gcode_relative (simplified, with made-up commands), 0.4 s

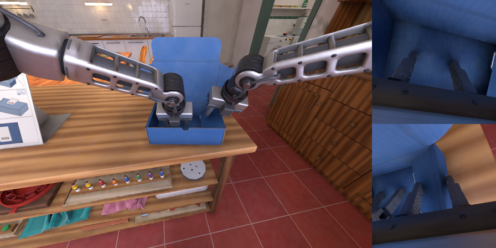R 533 -107 61, 48 19 -86, 0 -98 -22, 44. L 535 35 18, 48 0 -88, 0 -100 0, 60. Base. Head 0 38. Camera 124 0 333, 79 0 -61, 0 -100 0

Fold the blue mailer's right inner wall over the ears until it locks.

T1 G91 G1 X0.0 Y-4.2 Z-16.0 A-11.1 B-0.3 C-0.2 S24.9
